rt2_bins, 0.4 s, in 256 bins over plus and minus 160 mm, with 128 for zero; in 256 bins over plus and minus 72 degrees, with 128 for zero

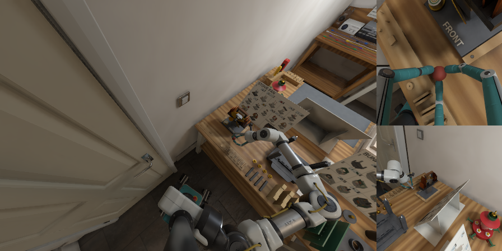R 623 -72 59, 5 44 -89, 9 -89 -44, 23, tips 0 -18 199, 15 9 199, -16 9 199. Base. Camera 109 27 994, 39 26 -88, 54 -84 -1

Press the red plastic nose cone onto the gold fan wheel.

0 136 142 146 117 91 111 244 128 130 128 125 126 127 131 127 126 128 128 128
